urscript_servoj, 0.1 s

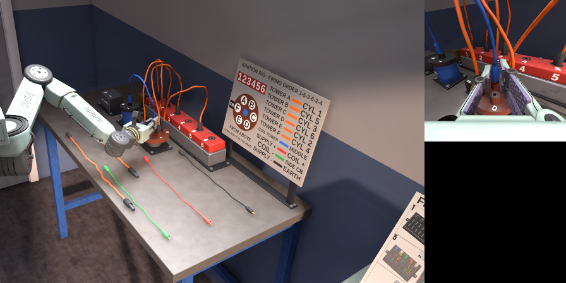R joints -70 106 109 134 -8 -95 64, 762 189 113, 80 59 -10, 59 -81 0, 15. Torso joints 602. Base. Camera 139 -1203 909, 47 73 -50, 86 -51 7
servoj([-1.2146, 1.8579, 1.9044, 2.3340, -0.1363, -1.6494, 1.1214])
rq_move(224)
set_torso([0.602])
set_base([0.000, 0.000, 0.0000])

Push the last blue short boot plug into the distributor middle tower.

servoj([-1.2100, 1.8500, 1.9160, 2.3301, -0.1309, -1.6493, 1.1186])
rq_move(255)
